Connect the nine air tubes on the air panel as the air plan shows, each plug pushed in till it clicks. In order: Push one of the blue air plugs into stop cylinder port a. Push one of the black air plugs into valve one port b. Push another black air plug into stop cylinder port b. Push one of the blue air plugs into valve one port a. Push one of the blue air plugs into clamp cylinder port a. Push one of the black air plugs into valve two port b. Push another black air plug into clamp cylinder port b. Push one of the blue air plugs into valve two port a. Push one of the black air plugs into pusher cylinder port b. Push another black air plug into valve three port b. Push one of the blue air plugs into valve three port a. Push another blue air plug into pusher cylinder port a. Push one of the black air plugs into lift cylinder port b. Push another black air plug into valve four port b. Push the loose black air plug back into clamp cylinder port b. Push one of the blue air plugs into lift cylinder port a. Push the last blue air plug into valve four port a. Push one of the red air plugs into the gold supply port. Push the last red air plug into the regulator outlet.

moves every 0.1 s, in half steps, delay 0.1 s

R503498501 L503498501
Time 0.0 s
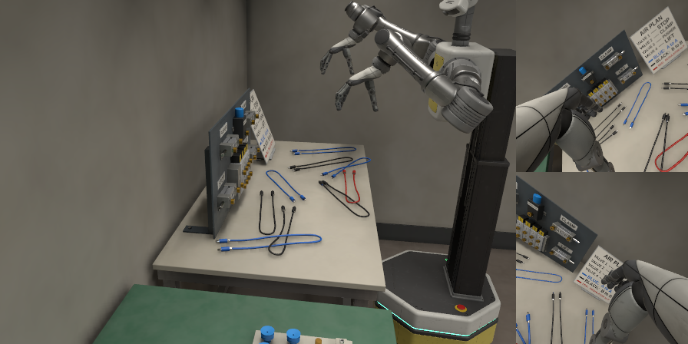C522 R586579744500600500403500523104t509490633i525612635m507613635r489613631e634529822 L585591635500600500597500477104t509510633i525388635m507387635r489387631e644575557

R503504503 L503504501
R503518503e498522501 L503516501e498518501
R503536501e498538501 L503534501e498534501
R503546501e497548499 L503546501e498546501
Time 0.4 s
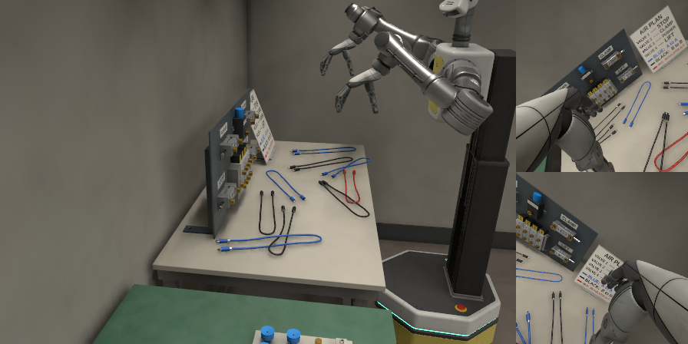C522 R586583744500600500403500523104t509490633i525612635m507613635r489613631e634533822 L585595635500600500597500477104t509510633i525388635m507387635r489387631e644579557

R503548501e497548499 L503548501e500548500
R503544501e498546501 L504544500e498544501
R503532501e500540500 L505532502e496534501
R503514503e502526499 Le496518501
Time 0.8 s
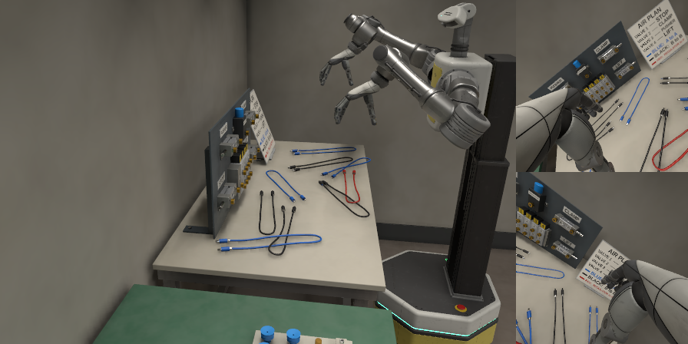C522 R586593744500600500403500523104t509490633i525612635m507613635r489613631e634542822 L585605635500600500597500477104t509510633i525388635m507387635r489387631e644588557

hold
hold
L503500501
hold
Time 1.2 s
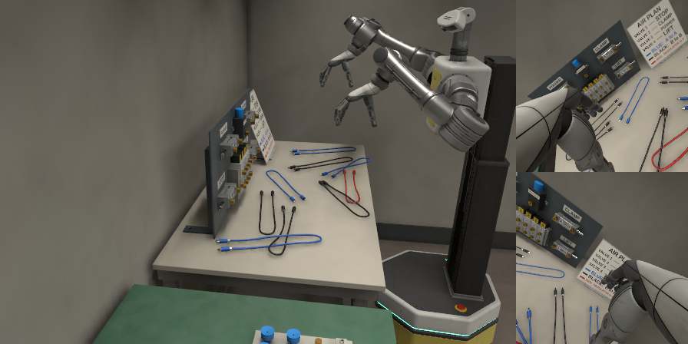C522 R586593744500600500403500523104t509490633i525612635m507613635r489613631e634543822 L585605635500600500597500477104t509510633i525388635m507387635r489387631e644589557

R503500501
B500504500
B501512501
B502522502
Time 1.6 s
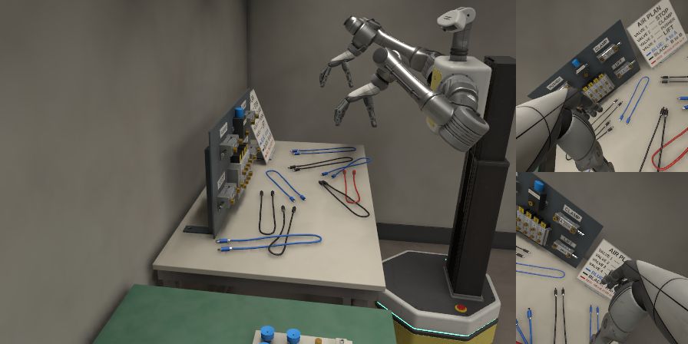C522 R585593742500600500403500523104t509490633i525612635m507613635r489613631e633543820 L585605633500600500597500477104t509510633i525388635m507387635r489387631e644589555

B503532503
B504540503
B505548504
B506554504
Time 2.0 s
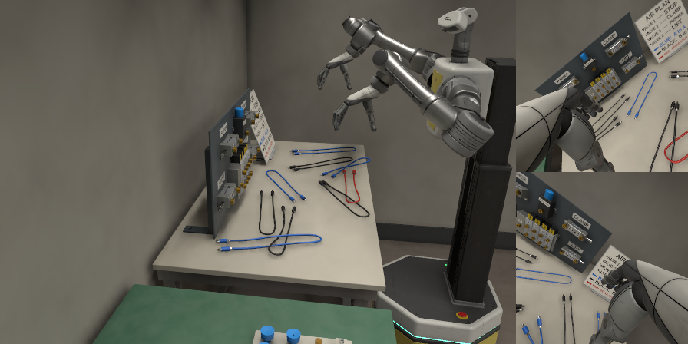C522 R580593726500600500402500522104t509490633i525612635m507613635r489613631e627543804 L580605617500600500598500478104t509510633i525388635m507387635r489387631e640589540

B506560505
B506564505
B506566505
B506566505
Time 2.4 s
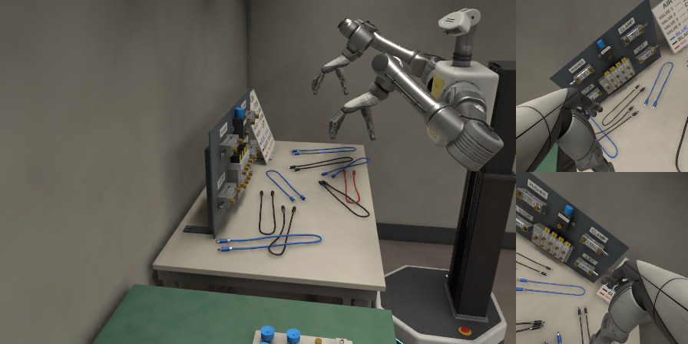C522 R571593699500600500402500521104t509490633i525612635m507613635r489613631e617543778 L573605590500600500598500479104t509510633i525388635m507387635r489387631e634589514

B506567506
B506565506
B506562505
B506556504
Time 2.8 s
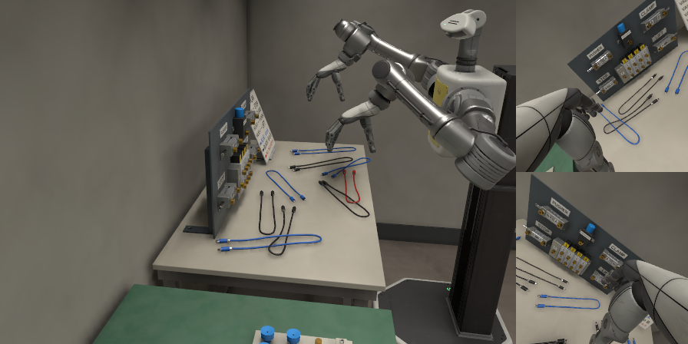C522 R561593667500600500402500519104t509490633i525612635m507613635r489613631e607543751 L565606559500600500598500481104t509510633i525388635m507387635r489387631e628589487

B505550504
B504542504
B503534503
B502525502
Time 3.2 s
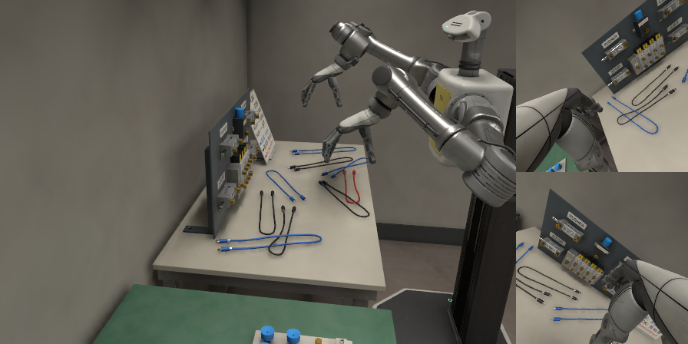C522 R557593651500600500402500518104t509490633i525612635m507613635r489613631e601543733 L562605543500600500598500482104t509510633i525388635m507387635r489387631e624588469

B501516501
hold
hold
hold
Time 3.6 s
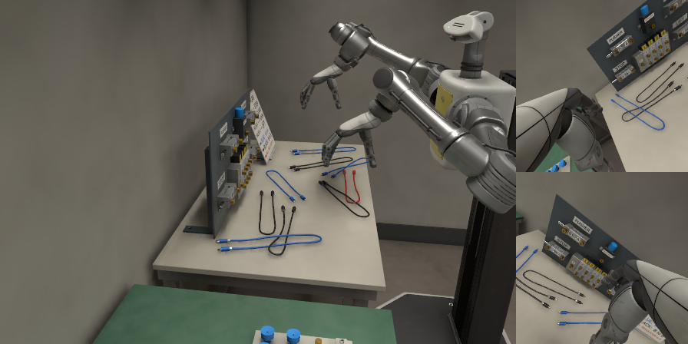C522 R556593648500600500402500518104t509490633i525612635m507613635r489613631e600543729 L561605539500600500598500482104t509510633i525388635m507387635r489387631e624588464

hold
hold
hold
hold
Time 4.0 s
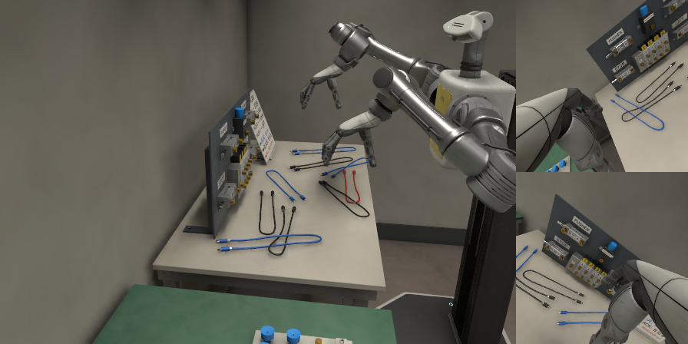C522 R555593647500600500402500518104t509490633i525612635m507613635r489613631e600543728 L561606539500600500598500482104t509510633i525388635m507387635r489387631e624589465

L503496503
hold
hold
hold
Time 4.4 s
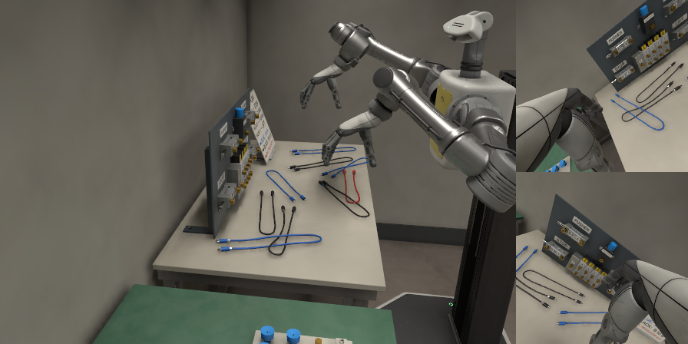C522 R556593648500600500402500518104t509490633i525612635m507613635r489613631e600543728 L561605539500600500598500482104t509510633i525388635m507387635r489387631e624589465

Li499500500m500502500
Li497500500m499521498r499511501
Li494500500m498547484r499545493
Li493500500m500559458r500564468
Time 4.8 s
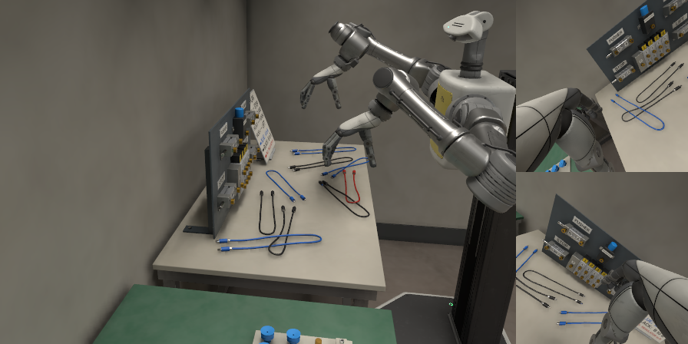C522 R556593648500600500402500518104t509490633i525612635m507613635r489613631e600543728 L561605539500600500598500482089t509510633i521388635m505422627r488416630e624589465

Lm501543453r501555443
Li497500500m502519466r502526449
hold
Lm500501493r500500492
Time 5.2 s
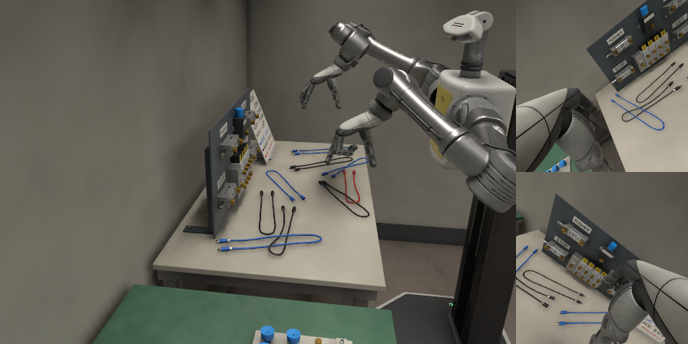C522 R556593648500600500402500518104t509490633i525612635m507613635r489613631e600543728 L561605539500600500598500482073t509510633i517388634m507453586r489456574e624589465

Lt500498501i499503501m500500495r500500497
R505498509499502498500t501503501i500496501m500496500r500496500 L495500504500496500500t501494501i500507501m500500496
R508496521497504497500t501507501i500493501m500493500r500493500 L484500508503490501500t501491501i500510501
R513494538494508496500t502510501i500490500m500490500r500490500 L465506516506480500500t501490500i500510500
